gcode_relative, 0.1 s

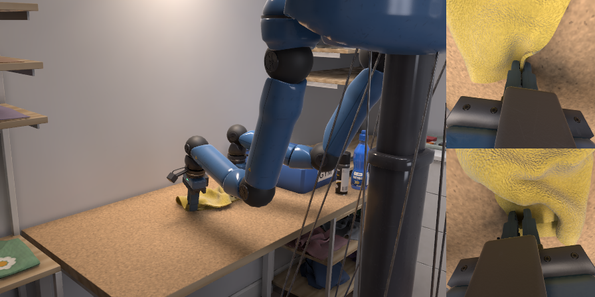R 508 -61 20, 0 0 -100, 100 -1 0, 11. L 525 134 17, 17 -5 -98, -93 32 -17, 6. Base. Camera -602 1085 615, 69 -67 -26, -69 -72 1

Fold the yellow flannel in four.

T1 G91 G1 X0.0 Y0.0 Z0.0 A0.0 B0.0 C0.0 S8.3
T2 G91 G1 X0.0 Y0.0 Z0.0 A0.0 B0.0 C0.0 S5.0
